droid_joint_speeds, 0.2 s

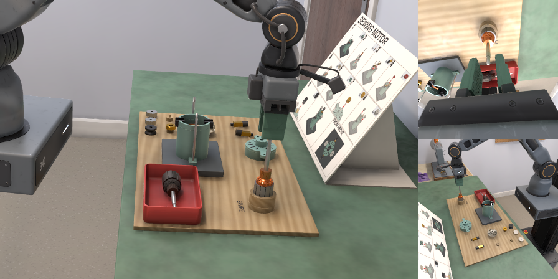R joints 8 38 80 0 63 -15, 590 -73 964, 0 0 -100, 13 -99 0, 24. Torso joints 482. Base. Camera 505 -1205 1409, -2 92 -39, 99 5 8

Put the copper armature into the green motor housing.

[0.00, 0.15, 0.09, 0.00, -0.24, 0.00, 0.74, 0.000, 0.000, 0.000, 0.00]
